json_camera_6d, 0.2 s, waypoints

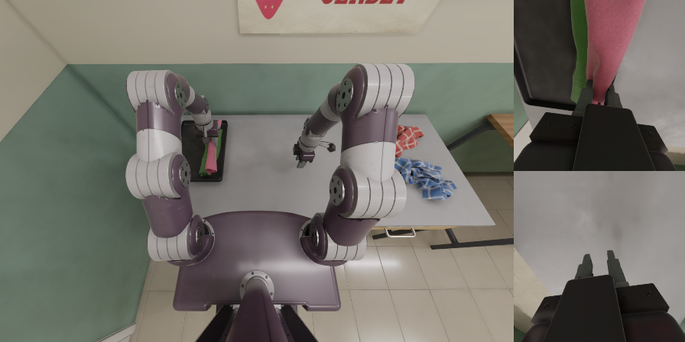R 191 -40 757, 0 46 89, 0 -89 46, 30. L -211 -131 811, 0 46 89, 100 0 1, 25. Base. Head 0 62. Camera 1565, 0 -47 -88
{"right": {"position": [0.191, -0.040, 0.757], "rotation": [-1.000, 0.002, -0.005, -0.004, -0.886, 0.463], "gripper": 0.030}, "left": {"position": [-0.211, -0.131, 0.811], "rotation": [-0.007, -0.887, 0.461, 1.000, -0.005, 0.006], "gripper": 0.025}, "base": [0.000, 0.000, 0.000], "head": [0.001, 1.083]}

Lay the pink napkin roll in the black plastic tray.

{"right": {"position": [0.191, -0.040, 0.757], "rotation": [-1.000, 0.002, -0.005, -0.004, -0.887, 0.462], "gripper": 0.030}, "left": {"position": [-0.211, -0.131, 0.810], "rotation": [-0.007, -0.887, 0.461, 1.000, -0.005, 0.006], "gripper": 0.021}, "base": [0.002, 0.012, 0.000], "head": [0.001, 1.083]}
